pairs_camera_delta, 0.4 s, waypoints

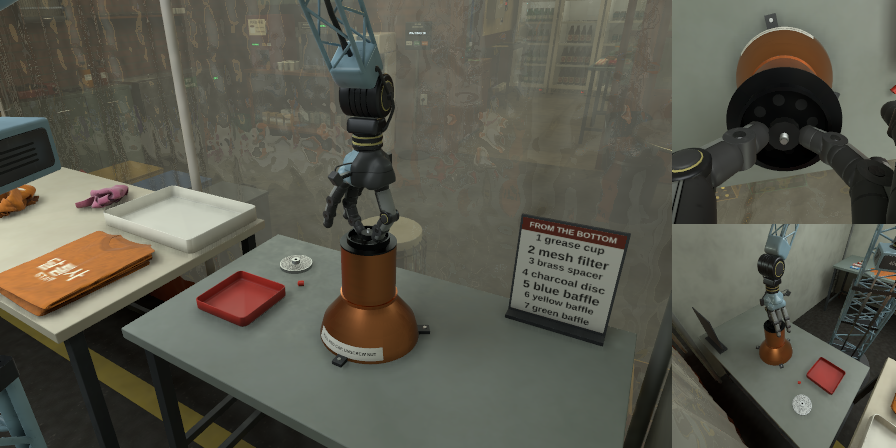R 69 10 996, 4 91 42, -66 -29 69, 26, tips 0 -26 176, 30 96 175, 0 24 178, -30 97 175. Camera 693, -3 -91 -42

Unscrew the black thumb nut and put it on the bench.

position x=-1 y=+0 z=+0 rotation rx=-1.6 ry=-41.2 rz=-19.2 grip=-14 thumb thumb_x=+0 thumb_y=+2 thumb_z=-1 index index_x=+0 index_y=+15 index_z=-8 middle middle_x=+0 middle_y=-1 middle_z=-1 ring ring_x=+0 ring_y=+14 ring_z=-8
